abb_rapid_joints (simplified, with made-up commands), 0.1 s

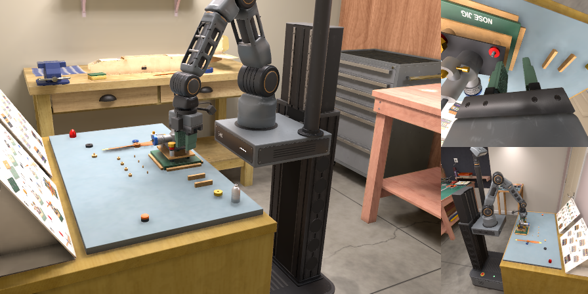R joints -20 17 129 0 34 -5, 383 115 97, 0 0 -100, -42 91 0, 31. Torso joints 532. Base. Camera 851 1285 550, -42 -84 -34, -90 44 2
MoveAbsJ [-19.6,17.1,129.0,0.0,34.0,-4.9], v10, fine, tool0;
g_MoveTo 30.9;
Set_torso [531.6];
Set_base [0.0,0.0,0.0];

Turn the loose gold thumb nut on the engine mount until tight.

MoveAbsJ [-19.6,16.5,129.8,0.0,33.9,-4.9], v40, fine, tool0;
